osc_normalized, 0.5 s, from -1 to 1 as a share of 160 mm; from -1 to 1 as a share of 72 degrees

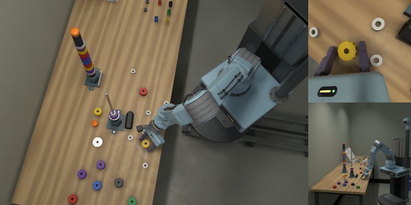R 581 -39 729, 74 -3 -68, -5 -100 -1, 52. Base. Camera 760 268 2211, -21 -27 -94, -80 60 1

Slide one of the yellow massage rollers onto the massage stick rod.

[-0.001, 0.001, -0.003, 0.000, 0.000, 0.000, 0.16, 0.000, 0.000, 0.000]
